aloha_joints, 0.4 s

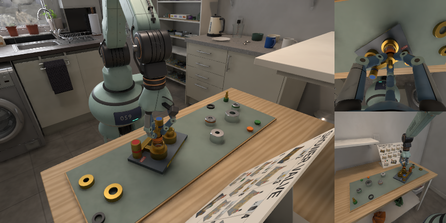R joints 2 19 102 0 51 113, 465 -19 119, -1 0 -100, -42 -91 1, 18, tips 0 -16 146, 15 9 146, -15 9 146. Torso joints 261. Base. Camera 901 -203 469, -77 39 -51, 46 89 -2
[0.037, 0.326, 1.783, 0.001, 0.887, 1.965, 0.12, 0.000, -0.016, 0.146, 0.015, 0.009, 0.146, -0.015, 0.009, 0.146, 0.261, 0.000, 0.000, 0.000]

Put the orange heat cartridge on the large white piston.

[0.033, 0.349, 1.796, 0.000, 0.851, 1.970, 0.02, 0.000, -0.007, 0.141, 0.002, 0.002, 0.139, -0.002, 0.001, 0.139, 0.261, 0.000, 0.000, 0.000]
